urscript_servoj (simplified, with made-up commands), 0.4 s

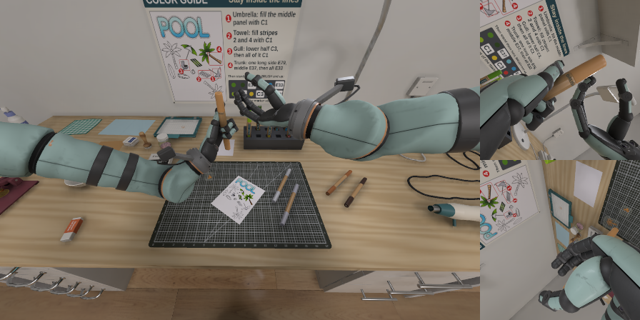R joints 142 70 -115 122 -18 -29 -38, 595 -9 318, 45 71 54, 42 36 -83, 32, tips 13 17 104, 20 62 105, 5 62 105. L joints 124 56 -120 113 -39 -78 -75, 582 -8 245, -4 -90 43, -100 1 -8, 0, tips 55 -80 66, 20 -39 48, 4 -38 45. Torso joints 88. Base. Head 0 23. Camera 275 0 431, 72 0 -69, 0 -100 0
right: servoj([2.4853, 1.2295, -1.9998, 2.1347, -0.3181, -0.4980, -0.6688])
right: rq_move(155)
right: set_thumb([0.013, 0.017, 0.104])
right: set_index([0.020, 0.062, 0.105])
right: set_middle([0.005, 0.062, 0.105])
left: servoj([2.1574, 0.9736, -2.0910, 1.9715, -0.6766, -1.3536, -1.3046])
left: rq_move(255)
left: set_thumb([0.055, -0.080, 0.066])
left: set_index([0.020, -0.039, 0.048])
left: set_middle([0.004, -0.038, 0.045])
set_torso([0.088])
set_base([0.000, 0.000, 0.0000])
set_head([0.0010, 0.3998])

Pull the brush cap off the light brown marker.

right: servoj([2.6657, 1.1230, -2.1874, 2.1888, 0.0065, -0.7562, -1.0966])
right: rq_move(154)
right: set_thumb([0.013, 0.018, 0.104])
right: set_middle([0.005, 0.061, 0.106])
left: servoj([2.1617, 0.9758, -2.0910, 1.9754, -0.6737, -1.3515, -1.3079])
left: set_thumb([0.054, -0.080, 0.067])
left: set_index([0.019, -0.043, 0.046])
left: set_middle([0.004, -0.043, 0.044])
set_base([0.000, 0.000, 0.0003])
